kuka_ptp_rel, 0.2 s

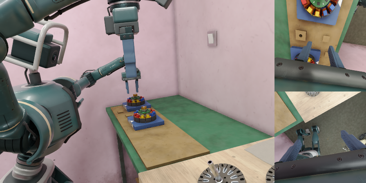R joints -15 143 42 78 -40 111 -155, 385 -298 411, 0 0 -100, 0 -100 0, 110. L joints 99 83 -75 97 -85 113 -64, 373 482 177, 0 -1 -100, -98 -19 1, 46. Torso joints 328. Base. Camera 389 -768 465, 1 97 -23, 99 -3 -10

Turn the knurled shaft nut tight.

L: PTP_REL {A1 -0.54, A2 3.78, A3 0.88, A4 -3.55, A5 -2.22, A6 0.64, A7 -7.87}
